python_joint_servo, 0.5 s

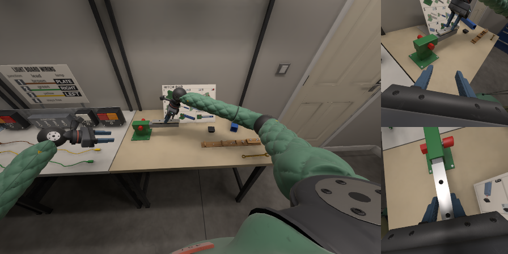R joints 58 42 -60 99 -101 73 -24, 838 -145 135, 17 46 -87, 94 -33 0, 30. L joints 32 48 -32 111 -86 61 -40, 750 182 181, 23 -82 -52, -96 -26 0, 55. Torso joints 709. Camera 141 -32 676, 69 -29 -66, -39 -92 0
right.servo_j([1.009, 0.741, -1.040, 1.719, -1.769, 1.268, -0.411])
right.gripper.move(0.030)
left.servo_j([0.567, 0.830, -0.557, 1.932, -1.510, 1.057, -0.694])
left.gripper.move(0.055)
torso.move(0.709)

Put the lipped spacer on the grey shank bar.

right.servo_j([1.003, 0.731, -1.046, 1.709, -1.779, 1.258, -0.412])
right.gripper.move(0.020)
